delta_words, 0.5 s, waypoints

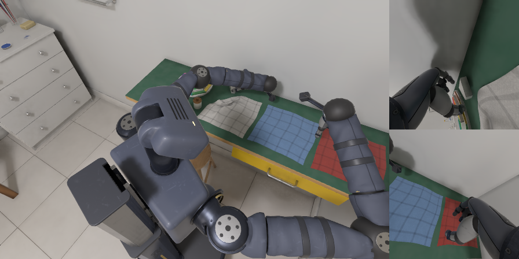R 434 646 466, 0 100 -1, 74 0 67, 25, tips 15 19 125, 15 75 126, 7 44 74, -10 40 66, -21 39 60. L 180 770 864, -77 59 23, -28 1 -96, 40, tips 15 -10 124, 15 -84 126, 6 -44 74, -10 -40 66, -21 -40 60. Base. Camera 1643, -4 80 60, 100 5 0

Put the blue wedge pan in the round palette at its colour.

R right 0 open 1t500500500i500500500m500500499r500500500l500500500 L right 1 down 29 away 3 cw 1 tipleft 1t500500500i500500500m500500499r500500500l500500500 B500500500
